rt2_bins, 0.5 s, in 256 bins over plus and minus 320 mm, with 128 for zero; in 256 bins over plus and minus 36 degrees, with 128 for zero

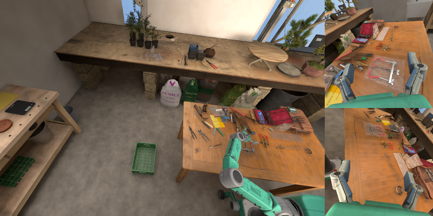R 366 -318 1086, 41 74 -54, 91 -37 18, 116. L 519 310 1090, 40 -83 -38, -89 -45 3, 116. Base. Camera -115 1046 2086, 63 4 -78, 13 -99 6

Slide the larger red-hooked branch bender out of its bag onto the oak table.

0 131 147 122 121 145 143 22 135 116 117 150 144 144 23 128 128 128
